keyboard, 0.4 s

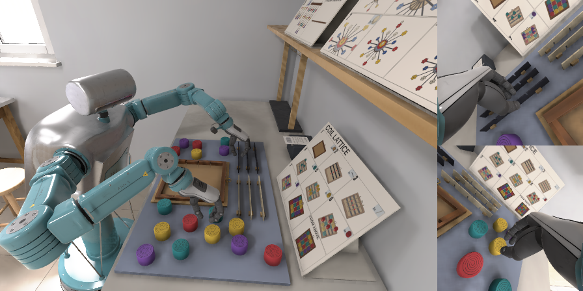R -29 516 482, 0 100 0, 100 0 -7, 16, tips 15 32 125, 21 62 125, 4 63 125. L 96 560 885, 0 100 0, -100 0 6, 16, tips 15 -31 125, 21 -62 125, 4 -62 125. Base. Camera 616, 1 51 86, 100 -1 0

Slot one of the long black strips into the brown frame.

L> d1 f11
